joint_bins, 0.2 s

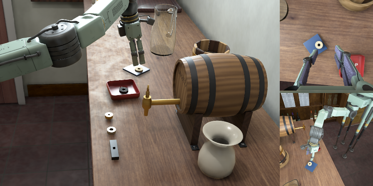R joints 13 103 -89 57 -90 91 55, 904 170 84, 21 -4 -98, -20 -98 -1, 51. Torso joints 581. Camera 387 -866 637, 39 76 -52, 90 -43 6

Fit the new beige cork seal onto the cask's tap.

102 123 123 86 126 129 121 109 128
